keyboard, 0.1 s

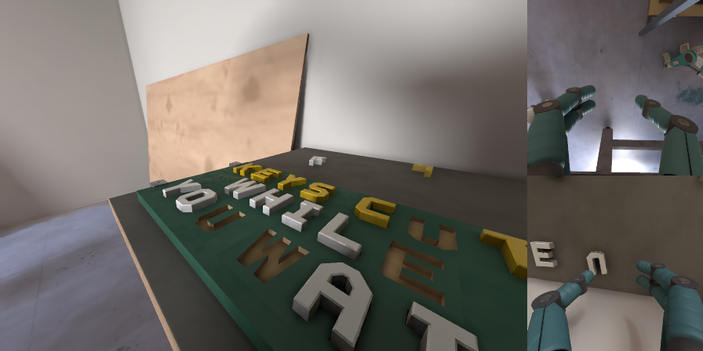R 709 57 40, -1 100 0, -87 0 50, 60, tips 0 -39 146, 12 37 147, -12 38 147. L -547 -23 268, 0 100 0, 70 0 -71, 56, tips 0 37 145, 12 -35 147, -12 -36 146. Base. Camera 130, 0 34 94, 100 0 0

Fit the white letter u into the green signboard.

R> d7 f5 s3 q1 L> x1
